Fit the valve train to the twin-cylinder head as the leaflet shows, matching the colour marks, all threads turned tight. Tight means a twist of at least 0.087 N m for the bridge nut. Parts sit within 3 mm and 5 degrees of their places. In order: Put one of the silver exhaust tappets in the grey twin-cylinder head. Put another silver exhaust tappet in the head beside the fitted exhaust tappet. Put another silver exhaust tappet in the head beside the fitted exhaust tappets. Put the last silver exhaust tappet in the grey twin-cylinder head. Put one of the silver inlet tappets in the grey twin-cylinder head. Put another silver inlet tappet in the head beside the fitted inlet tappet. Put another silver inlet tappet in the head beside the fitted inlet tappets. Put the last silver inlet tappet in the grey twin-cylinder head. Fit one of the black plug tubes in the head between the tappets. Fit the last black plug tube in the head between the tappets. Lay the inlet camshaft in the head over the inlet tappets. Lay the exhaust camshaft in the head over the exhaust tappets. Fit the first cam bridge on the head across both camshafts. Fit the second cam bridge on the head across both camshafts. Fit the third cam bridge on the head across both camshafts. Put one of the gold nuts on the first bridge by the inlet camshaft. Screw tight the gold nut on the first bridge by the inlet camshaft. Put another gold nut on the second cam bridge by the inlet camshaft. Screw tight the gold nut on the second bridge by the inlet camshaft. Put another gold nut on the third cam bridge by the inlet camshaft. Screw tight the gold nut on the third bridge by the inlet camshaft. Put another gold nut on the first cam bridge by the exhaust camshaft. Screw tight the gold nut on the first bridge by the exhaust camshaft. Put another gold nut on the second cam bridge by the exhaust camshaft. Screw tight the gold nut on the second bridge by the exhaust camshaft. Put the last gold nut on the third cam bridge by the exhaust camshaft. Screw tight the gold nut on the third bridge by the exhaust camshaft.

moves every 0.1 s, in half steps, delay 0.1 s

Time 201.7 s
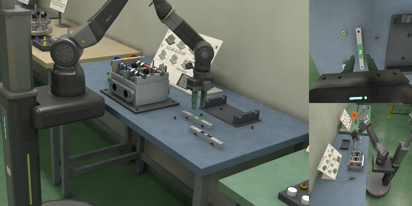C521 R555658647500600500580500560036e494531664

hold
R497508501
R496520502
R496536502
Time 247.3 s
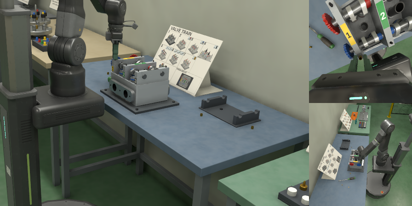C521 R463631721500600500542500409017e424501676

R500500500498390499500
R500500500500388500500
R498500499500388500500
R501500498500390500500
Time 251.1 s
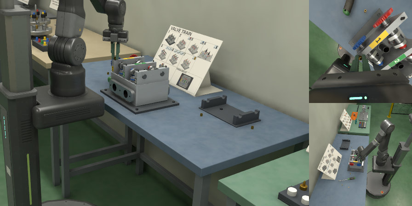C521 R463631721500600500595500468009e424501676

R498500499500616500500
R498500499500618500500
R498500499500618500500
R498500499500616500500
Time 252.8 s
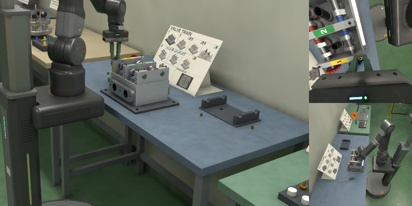C521 R463631721500600500409500458017e424501676

R500500500502454501500
R500500500502408501500
R501500498501390498500
R501500498501390498500
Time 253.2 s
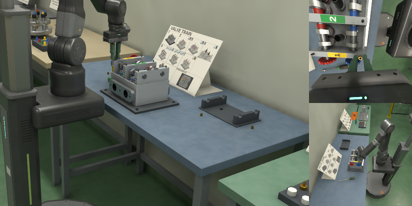C521 R463631721500600500443500418017e424501676

R500500500500390500500
R500500500500388500500
R500500500500388500500
R499500497500390500500
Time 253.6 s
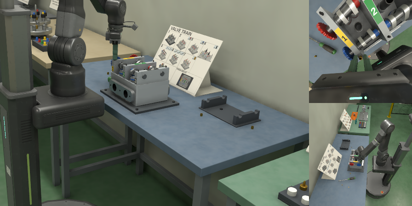C521 R463631721500600500513500401017e424501676

R501500498498390499500
R500498500498388499500
R500498500500388500500
R501500498500390500500
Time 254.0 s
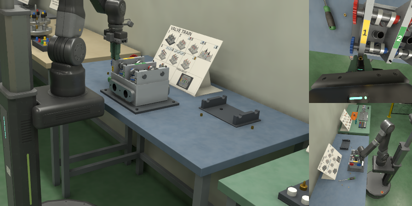C521 R463631721500600499582500443017e424501676

R501500498500390500500
R500500500500388500500
R500500500500388500500
R498500499500390500500
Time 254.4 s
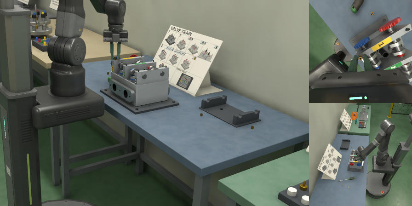C521 R463631721500600500595500532017e424501676

R498500499500390500500
R500498500500390500500
R501498498500388500500
R501500498500388500500
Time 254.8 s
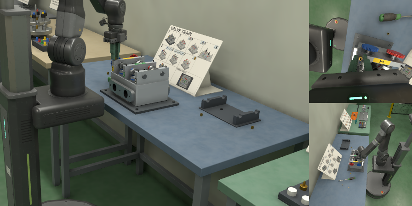C521 R463631721500600500550500586017e424501676

R500500500500390500500
R500500500500390500500
R500500500500388500500
R501500498500392500490
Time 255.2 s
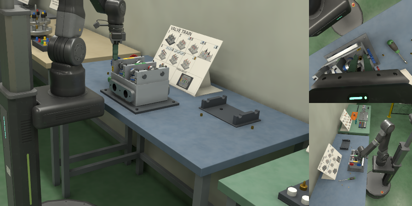C521 R463631721500600500470500595017e424501676

R500500500500408500500
R498500499500428500500
R498500499500460500500
R498500499502486501500
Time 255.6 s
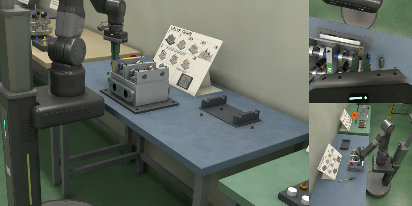C521 R463631721500600500420500560010e424501676

R500500500502498501496
hold
hold
hold
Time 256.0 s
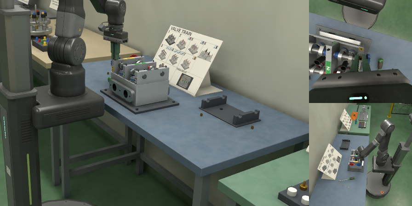C521 R463631721500600501418500558010e424501676

R500500500500548500500
R500500500500598500500
R500500500500616500500
R500500500500616500500
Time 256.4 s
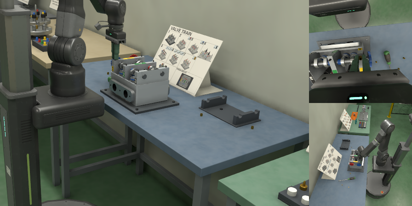C521 R463631721500600501453500588010e424501676

R500500500500616500500
R500500500500616500500
R500500500500616500500
R500500500500616500500
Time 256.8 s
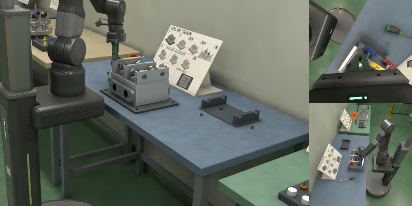C521 R463631721500600500537500593010e424501676

R498500499500616500500
R498500499500616500500
R499500497499616502504
R499500497499616502500
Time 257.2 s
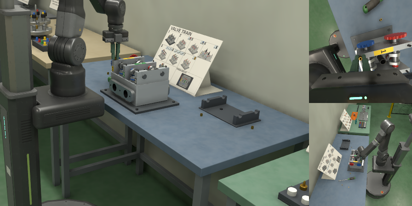C521 R463631721501600500595500532009e424501676

R499500497500616500500
R499500497500616500500
R498500499500616500500
R498500499500616500500
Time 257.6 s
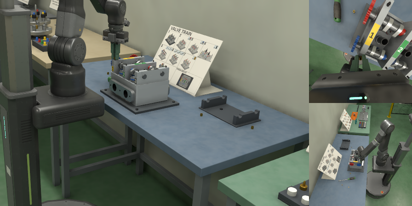C521 R463631721500600500586500448009e424501676

R498500499500616500500
R498500499500616500500
R498500499500616500500
R498500499500616500500
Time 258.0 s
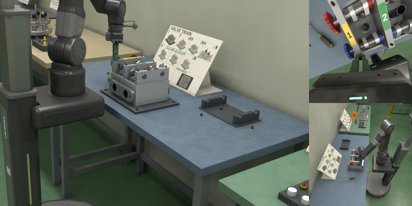C521 R463631721500600500505500400009e424501676

R498500499502616501500
R498500499502616501500
R498500499500616500500
R498500499500610500510
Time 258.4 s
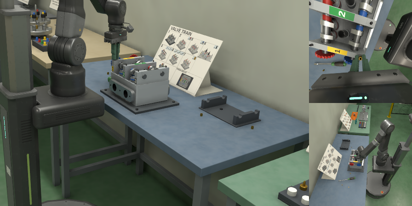C521 R463631721500600500435500424009e424501676

R498500499500572500508
R498500499500528500500
R498500499500506500500
R500498500
